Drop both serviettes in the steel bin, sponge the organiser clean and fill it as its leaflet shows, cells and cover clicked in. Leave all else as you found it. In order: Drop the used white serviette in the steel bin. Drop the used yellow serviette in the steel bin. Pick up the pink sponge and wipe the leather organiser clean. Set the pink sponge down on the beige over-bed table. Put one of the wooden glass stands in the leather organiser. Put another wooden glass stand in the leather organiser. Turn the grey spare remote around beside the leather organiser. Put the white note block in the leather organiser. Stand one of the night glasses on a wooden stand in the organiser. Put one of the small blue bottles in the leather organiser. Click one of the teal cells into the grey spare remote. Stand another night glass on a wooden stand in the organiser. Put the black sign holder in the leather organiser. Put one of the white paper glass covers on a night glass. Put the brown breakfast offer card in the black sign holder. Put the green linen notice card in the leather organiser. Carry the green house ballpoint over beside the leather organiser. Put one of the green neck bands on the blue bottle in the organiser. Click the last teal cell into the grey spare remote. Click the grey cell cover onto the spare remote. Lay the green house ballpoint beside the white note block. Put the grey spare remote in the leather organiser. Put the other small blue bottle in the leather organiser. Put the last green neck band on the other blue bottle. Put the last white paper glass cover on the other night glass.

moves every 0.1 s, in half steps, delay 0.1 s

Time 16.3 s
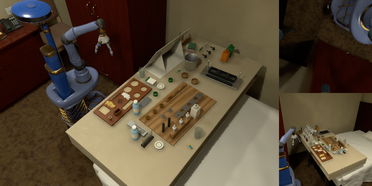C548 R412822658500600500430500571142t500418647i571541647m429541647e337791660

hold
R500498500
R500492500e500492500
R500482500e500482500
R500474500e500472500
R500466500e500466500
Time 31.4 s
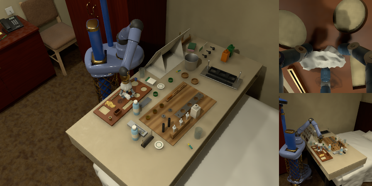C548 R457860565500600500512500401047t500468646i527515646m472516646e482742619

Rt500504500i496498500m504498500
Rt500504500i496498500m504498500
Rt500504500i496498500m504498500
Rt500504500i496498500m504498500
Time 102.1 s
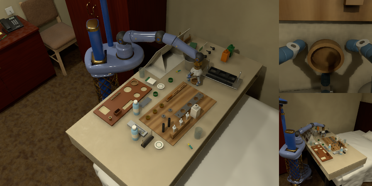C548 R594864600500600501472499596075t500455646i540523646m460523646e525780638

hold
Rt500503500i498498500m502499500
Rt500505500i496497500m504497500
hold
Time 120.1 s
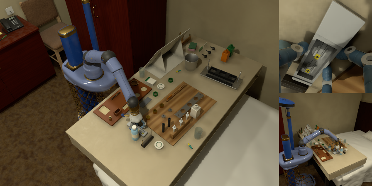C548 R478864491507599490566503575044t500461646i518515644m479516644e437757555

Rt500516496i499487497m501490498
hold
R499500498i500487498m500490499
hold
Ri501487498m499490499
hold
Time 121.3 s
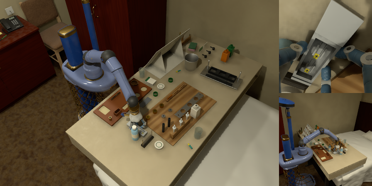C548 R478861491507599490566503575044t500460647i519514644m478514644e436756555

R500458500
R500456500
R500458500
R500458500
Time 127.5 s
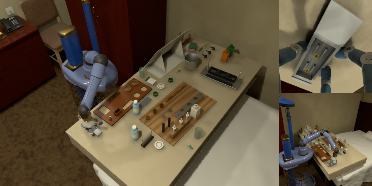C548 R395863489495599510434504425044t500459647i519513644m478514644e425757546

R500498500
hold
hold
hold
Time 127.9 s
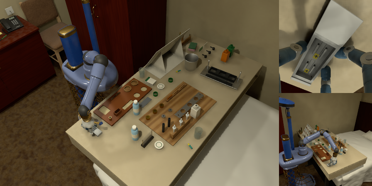C548 R395863489495599510434504425044t500459647i519513644m478514644e425757546

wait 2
R498500501t500514497i499496499m498493500
R498500501500502500500t500505499i500497500m499498500
Rt500499500i501500500m499500500
Rt500498500i502500500m499500500
Rt500498500i503500500m498501500
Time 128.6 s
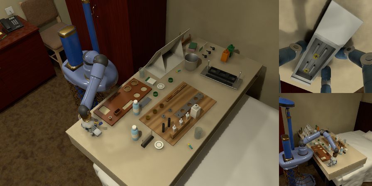C548 R394863489495599510434504425045t500458647i518514645m477514644e425757546

Rt500498500i504501500m497501500
Rt500495500i509503501m492504501
Rt500491500i519508502m486507502
Rt500494500m487507502
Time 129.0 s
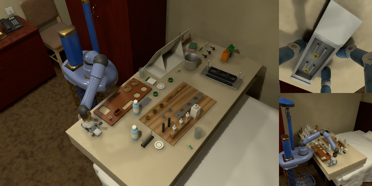C548 R395863489495599510434504425053t500454647i523516645m474516645e425757546

Rt500499500m490505501
Rt500503500i508504501
Rt500505500i507503501
Ri507503501
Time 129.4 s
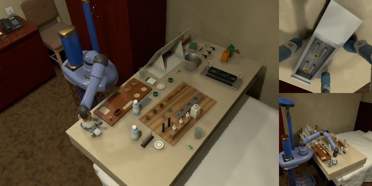C548 R394863489495599509434504425076t500450647i537521646m461523646e425757546

hold
Ri506503500
hold
R501498497
R501492497i505503501
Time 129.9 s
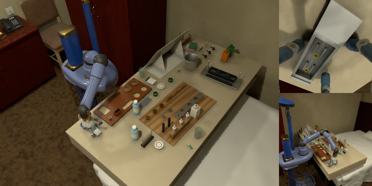C548 R394863489495599509434504425077t500453647i541523646m460523646e425757546

R500484500i501501501
R502474504t500498499i499500500m497501500
R506470508t500498500
R510470513t500498500i498499500
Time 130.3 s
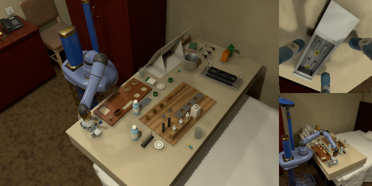C548 R395860489495599509434504425080t500453647i544525647m460523646e425755548

R516474517500502500500m499501500
R520478522
R525484526500504500500
R527488532
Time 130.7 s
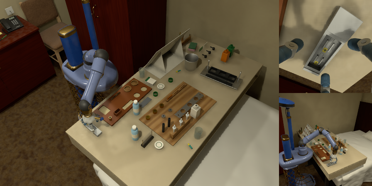C548 R398854493495599509433504426081t500451647i542524647m458524646e427750552

R536488539500504500500
R545486548500506500500
R556482563500506500500
R565480574498506501500e530464574
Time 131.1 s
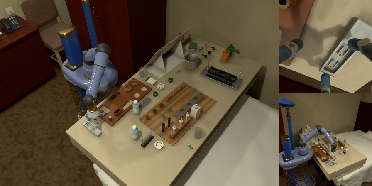C548 R406852501496600508430503428081t500451647i542524647m458524646e430745560

R575480583498508501500
R580480587500510500500
R580482587500510500500
R580486589500510500500
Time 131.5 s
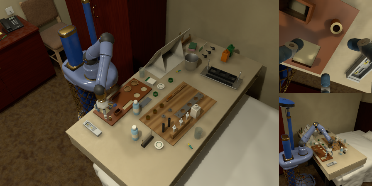C548 R421847518496600506426502432081t500451647i542524647m458524646e435736578

R581488591500508500500
R581490591500508500500e504484583
R581490591500510500500
R581490591500510500500
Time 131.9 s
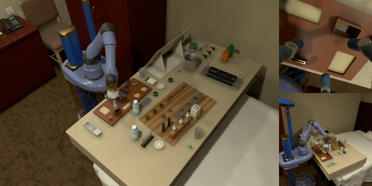C548 R439845537497600505422501437081t500451647i542524647m458524646e436731597

R580492589499508498500
R580494589499508498500
R579494590500510500500
R580496589500510500500e506508563
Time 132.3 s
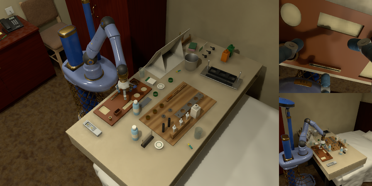C548 R457843556498600504418500443081t500451647i542524647m458524646e434729612

R581498591499510498500e508514564
R580500589499508498500
R580502589499508498500
R580504589499510498500
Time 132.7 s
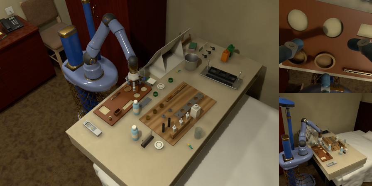C548 R474843575498600502414499449081t500451647i542524647m458524646e436732626

R580506589499510498500
R578508588499508498500
R571508578499508498500
R559506566501506497500e516530537
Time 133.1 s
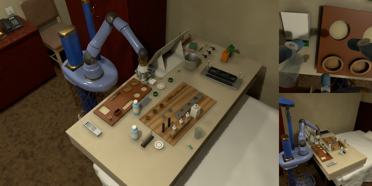C548 R492844595498600501411499455081t500451647i542524647m458524646e439738637

R542504545501504497500
R528504529
R512502512
hold
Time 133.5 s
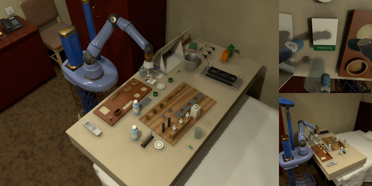C548 R502845605499600500409499458081t500451647i542524647m458524646e442743643

R499500498500502500500
hold
hold
R500498500
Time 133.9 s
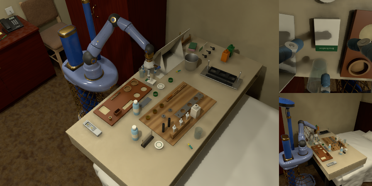C548 R502845606499600500409500459081t500451647i542524647m458524646e442744644

hold
R501506497
R502516495
R502532495
R504552494499500498500
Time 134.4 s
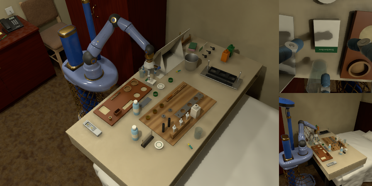C548 R502847605499600500409500459081t500451647i542524647m458524646e443744643

R503560492
R500558496
R499546498
R500526500
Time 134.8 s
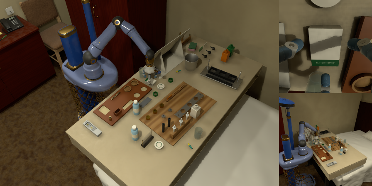C548 R503858604500600500409500459081t500451647i542524647m458524646e448750643

R500512500
hold
hold
hold
